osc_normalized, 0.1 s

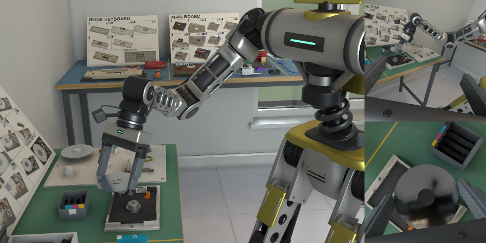R 533 -149 875, 40 14 -91, 33 -94 0, 94. L 255 302 1074, 26 -96 -10, -96 -26 -3, 110. Base. Camera 845 663 1327, -49 -80 -35, -85 53 -3

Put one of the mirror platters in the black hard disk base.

[-0.022, 0.090, -0.034, -0.001, -0.001, 0.008, -0.56, 0.000, 0.000, 0.000, 0.000, 0.000, 0.000, -1.00, 0.000, 0.000, 0.000]
